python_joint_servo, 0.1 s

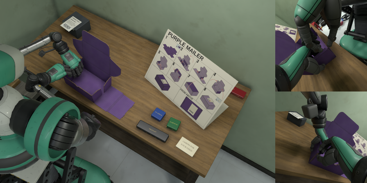R joints 30 0 -76 90 -33 -94 90, 416 106 889, 39 -3 -92, 88 -29 38, 15, tips 15 33 123, 21 64 124, 4 63 124, -13 61 122, -28 63 109. L joints 44 21 -46 62 79 -83 -89, 472 95 830, 0 0 -100, 35 94 0, 13, tips 14 -33 124, 21 -62 125, 4 -60 124, -12 -59 122, -27 -62 109. Torso joints 346. Base. Camera -241 -602 2103, 50 22 -84, 41 -91 0
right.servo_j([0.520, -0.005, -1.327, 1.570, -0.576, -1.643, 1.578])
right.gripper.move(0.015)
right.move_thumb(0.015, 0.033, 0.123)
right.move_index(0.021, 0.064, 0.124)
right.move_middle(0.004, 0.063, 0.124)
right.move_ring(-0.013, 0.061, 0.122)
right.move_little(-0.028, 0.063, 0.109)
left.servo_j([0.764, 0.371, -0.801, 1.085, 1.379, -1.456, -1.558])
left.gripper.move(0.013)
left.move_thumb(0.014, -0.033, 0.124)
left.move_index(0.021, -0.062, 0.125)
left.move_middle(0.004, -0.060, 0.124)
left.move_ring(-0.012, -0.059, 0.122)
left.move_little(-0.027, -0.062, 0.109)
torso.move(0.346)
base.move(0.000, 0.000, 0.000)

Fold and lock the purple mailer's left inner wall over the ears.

right.servo_j([0.519, 0.002, -1.315, 1.544, -0.555, -1.621, 1.578])
right.gripper.move(0.013)
right.move_thumb(0.016, 0.036, 0.122)
right.move_index(0.021, 0.062, 0.124)
right.move_middle(0.004, 0.065, 0.124)
right.move_ring(-0.013, 0.062, 0.122)
left.servo_j([0.766, 0.365, -0.801, 1.078, 1.382, -1.455, -1.566])
left.gripper.move(0.014)
left.move_thumb(0.015, -0.034, 0.124)
left.move_index(0.021, -0.064, 0.125)
left.move_middle(0.004, -0.062, 0.125)
left.move_ring(-0.012, -0.060, 0.122)
left.move_little(-0.027, -0.061, 0.109)
